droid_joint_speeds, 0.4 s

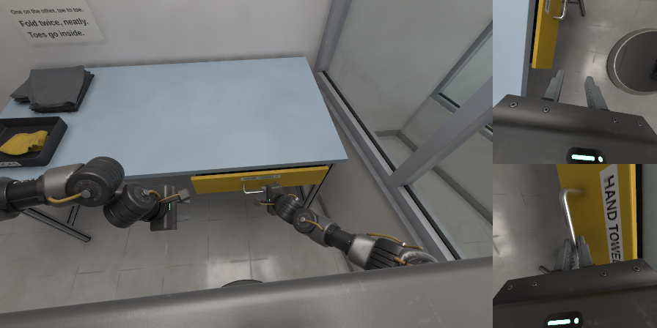R joints 14 17 -54 70 8 -25 -41, 537 -124 694, 70 26 -67, 69 0 72, 12. L joints 57 41 -88 127 -58 -44 61, 398 146 901, 29 -34 -90, -95 2 -31, 39. Torso joints 847. Base. Head -6 56. Camera 120 -7 1531, 56 -6 -83, -10 -99 0

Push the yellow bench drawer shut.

[0.02, -0.01, 0.01, -0.04, -0.02, 0.01, 0.01, 1.00, 0.00, 0.00, 0.00, 0.00, 0.00, 0.00, 0.00, 0.65, 0.000, 0.000, 0.000, 0.000, 0.00, 0.00]
